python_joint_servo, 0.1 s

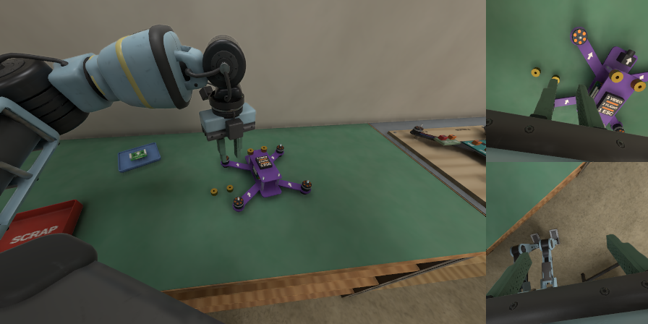R joints 27 122 30 121 129 -91 42, 365 -339 205, 0 0 -100, 0 -100 0, 110. L joints 136 36 -89 101 -77 97 -70, 507 160 101, -1 0 -100, 70 -71 -1, 28. Torso joints 321. Base. Head 19 44. Camera 219 27 376, 68 24 -69, 33 -95 0
right.servo_j([0.480, 2.129, 0.522, 2.120, 2.249, -1.588, 0.731])
right.gripper.move(0.110)
left.servo_j([2.372, 0.636, -1.557, 1.767, -1.351, 1.685, -1.218])
left.gripper.move(0.028)
torso.move(0.321)
base.move(0.000, 0.000, 0.000)
head.move(0.332, 0.761)

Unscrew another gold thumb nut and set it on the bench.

left.servo_j([2.333, 0.570, -1.518, 1.653, -1.387, 1.712, -1.724])
